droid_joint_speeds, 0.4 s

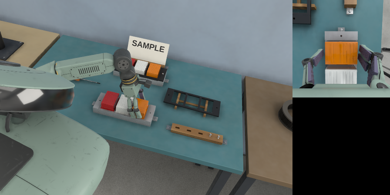R joints -62 95 75 115 71 83 23, 672 -50 52, 7 -34 -94, -98 -20 0, 97. Torso joints 609. Base. Camera -64 -344 894, 67 25 -70, 43 -90 10

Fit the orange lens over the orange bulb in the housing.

[0.00, 0.03, -0.04, -0.02, -0.04, 0.03, 0.01, 0.03, 0.000, 0.000, 0.000, 0.000]
